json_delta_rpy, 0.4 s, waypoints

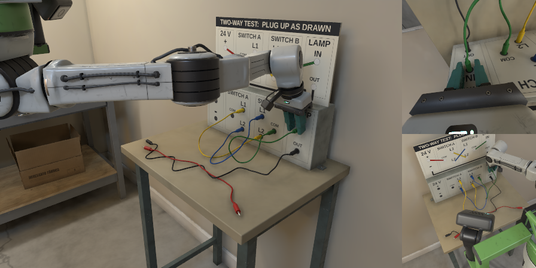R 1021 -216 136, 34 0 -94, 1 100 0, 26. Base. Camera 249 -712 499, 58 71 -40, 77 -63 -2

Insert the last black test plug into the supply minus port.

{"arm": {"position": {"x": -25.7, "y": 19.8, "z": 22.1}, "rotation": {"roll": 0.0, "pitch": -0.1, "yaw": 5.4}}, "base": {"forward": 0.2, "left": -0.1, "turn_left": 0.0}}
